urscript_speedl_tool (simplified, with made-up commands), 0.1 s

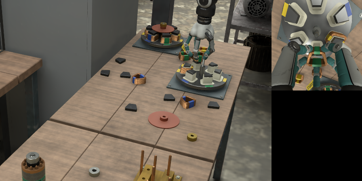R 324 744 1744, 0 100 2, -72 -1 69, 49, tips 0 -30 146, 29 -9 145, 20 27 146, -20 27 147, -32 -11 145. Base. Camera 1707, 3 47 88, 100 -6 0

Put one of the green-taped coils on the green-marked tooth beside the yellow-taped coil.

speedl(in_tool([0.000, -0.004, 0.043, 0.00, 0.00, 0.00]), a=5)
rq_move(200)
set_thumb([0.000, 0.000, 0.000])
set_index([0.000, 0.000, 0.000])
set_middle([0.000, 0.000, 0.000])
set_ring([0.000, 0.000, 0.000])
set_little([0.000, 0.000, 0.000])
set_base([0.000, 0.000, 0.00])
